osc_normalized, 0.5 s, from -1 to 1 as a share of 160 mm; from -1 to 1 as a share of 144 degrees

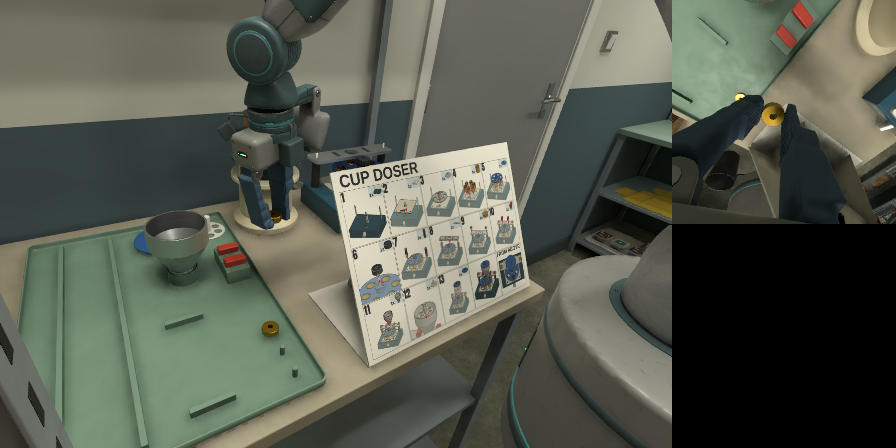R 495 320 178, 4 -10 -99, 39 -92 10, 27. Base. Camera -4 557 483, 70 -50 -50, -54 -84 8

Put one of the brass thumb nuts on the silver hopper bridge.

[0.508, -0.647, 0.240, -0.001, 0.000, -0.046, 0.99, 0.000, 0.000, 0.000]
